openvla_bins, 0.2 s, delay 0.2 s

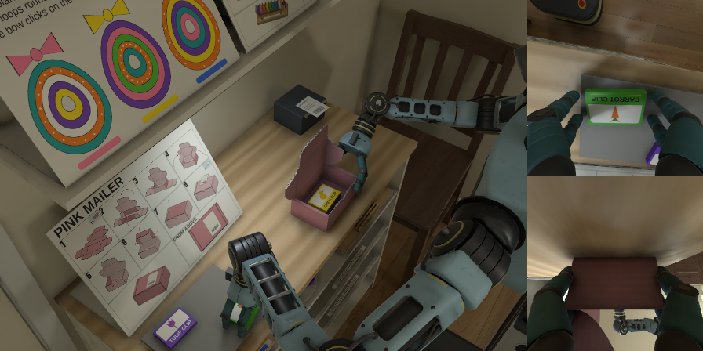R 201 8 1400, -46 89 -3, 82 41 -39, 102, tips 19 -59 132, 19 58 133, -19 59 132, -19 -61 132. L -39 292 1155, -5 66 75, -46 65 -61, 95, tips 19 56 131, 19 -55 131, -19 -55 131, -19 55 131. Base. Camera 1066, -1 -68 -73

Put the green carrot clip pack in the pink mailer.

128 128 128 128 128 128 198 128 128 128 128 128 128 128 128 128 128 128 128 128 128 128 128 128 128 141 128 128 128 128 129 128 128 129 128 128 126 128 128 128 128
